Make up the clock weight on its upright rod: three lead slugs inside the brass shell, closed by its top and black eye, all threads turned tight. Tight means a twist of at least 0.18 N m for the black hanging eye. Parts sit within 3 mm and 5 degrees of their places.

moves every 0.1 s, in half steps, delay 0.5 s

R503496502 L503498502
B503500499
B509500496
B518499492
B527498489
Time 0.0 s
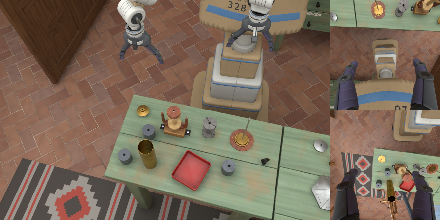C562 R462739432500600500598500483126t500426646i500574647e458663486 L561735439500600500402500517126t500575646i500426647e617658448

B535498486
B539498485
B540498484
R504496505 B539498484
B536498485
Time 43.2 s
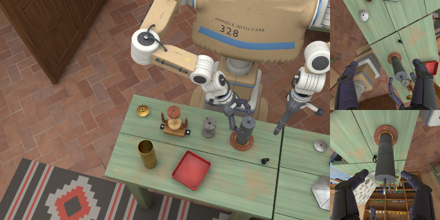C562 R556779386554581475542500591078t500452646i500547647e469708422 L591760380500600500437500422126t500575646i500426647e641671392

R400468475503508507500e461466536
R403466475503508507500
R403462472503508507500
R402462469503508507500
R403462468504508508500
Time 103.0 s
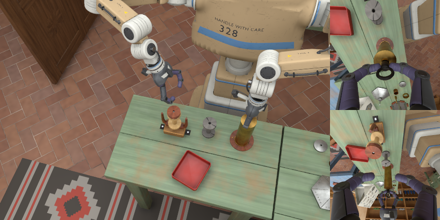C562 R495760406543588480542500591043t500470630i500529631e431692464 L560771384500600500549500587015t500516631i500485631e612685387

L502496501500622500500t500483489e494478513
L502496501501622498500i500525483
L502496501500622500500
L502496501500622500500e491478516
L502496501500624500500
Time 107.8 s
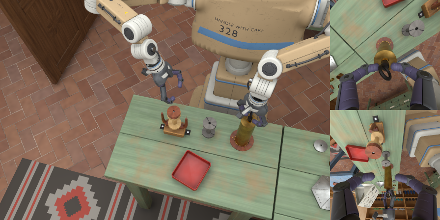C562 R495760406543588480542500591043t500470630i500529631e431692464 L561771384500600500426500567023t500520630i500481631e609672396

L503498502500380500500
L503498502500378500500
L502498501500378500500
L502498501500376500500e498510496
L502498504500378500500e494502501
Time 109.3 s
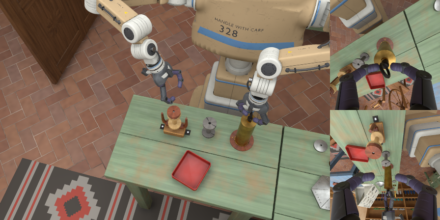C562 R495760406543588480542500591043t500470630i500529631e431692464 L561769384500600500580500439022t500519630i500481631e612681389

hold
hold
hold
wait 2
L502498501500502500500t500495500i500506500
L502498501500504500500
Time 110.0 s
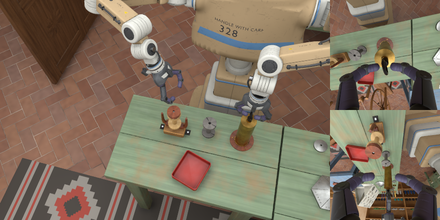C562 R495760406543588480542500591043t500470630i500529631e431692464 L561767384500600500592500460022t500519630i500481631e612679390

L503498502500508500500
L503498502500510500500t500497500i500506500
L503498502500518500500t500497500i500506500
L503498502499534502500t500497500i500506500
L503498502499566502500t500496500i500506500
L503498502500596500500t500496500i500505500
L502498501500610500500t500496500e490480515
L502498501500616500500t500496499
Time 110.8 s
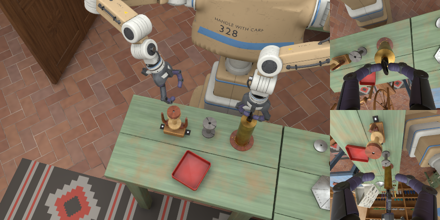C562 R495760406543588480542500591043t500470630i500529631e431692464 L561767384501600500589499454009t500514630i500488631e612678391

L503498502500616500500t500500499i500502499
L503498502500616500500t500494495i500512492
L503498502500616500500t500488491i500521485e491482516
L503498502500616500500t500483488i500525479
L503496502500614500500
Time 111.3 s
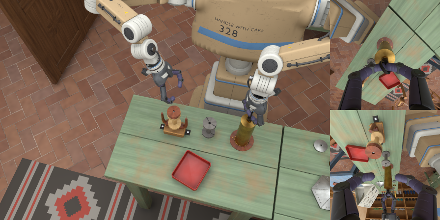C562 R495760406543588480542500591043t500470630i500529631e431692464 L560767384500600500534500406000t500509631i500494632e611675393

L503496502500616500500
L503498502500614500500e489482519
L503498502499614502500t500487491i500520485
L503496502501594503500t500491494i500515490e498498503
L503496502502570501500t500493496i500511493
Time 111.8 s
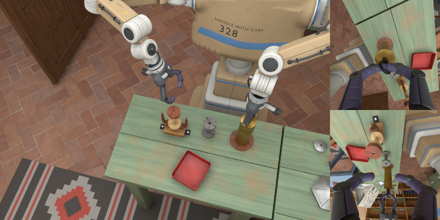C562 R495760406543588480542500591043t500470630i500529631e431692464 L561767384500600500435500424000t500507629i500497630e610670397

L502498501500560500500i500512492
L503498502500558500500t500492495e498506496
L503498502500558500500i500512492
L503498502500556500500t500491494i500514490
L503498502499556502500t500489493i500517488
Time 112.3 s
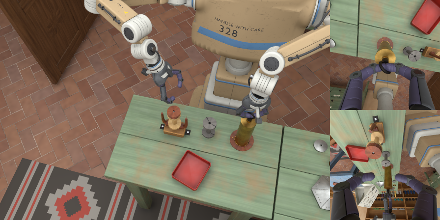C562 R495760406543588480542500591043t500470630i500529631e431692464 L561767384500600500400500501000t500507629i500497630e608666400

L503498502499556502500t500487491i500519485e499506494
L503498502500544500500t500486490i500521483
L503498502500528500500t500485488i500523481
L503496502500520500500t500484488i500524480
L503496502500520500500
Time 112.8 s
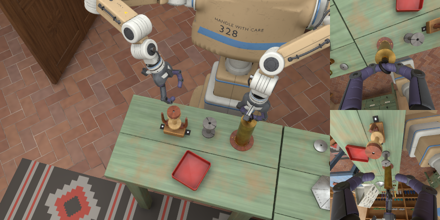C562 R495760406543588480542500591043t500470630i500529631e431692464 L561767384500600500417500556000t500507630i500497630e608666401

L503498502500520500500
L503498502500520500500
L503496502500520500500
L503496502500520500500e500506493
L503498502499520502500
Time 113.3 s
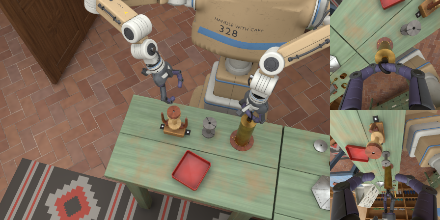C562 R495760406543588480542500591043t500470630i500529631e431692464 L560767384500600500438500579000t500507629i500497630e608666401

L503498502499520502500
L503496502500520500500
L503498502500520500500
L503498502500496500500
hold
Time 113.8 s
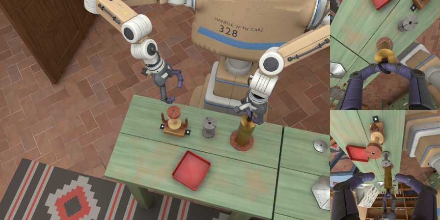C562 R495760406543588480542500591043t500470630i500529631e431692464 L560767384500600500453500588000t500507629i500497630e608666401

hold
hold
hold
L503498502499488502500i500523481
L503498502499474502500t500493493i500513488
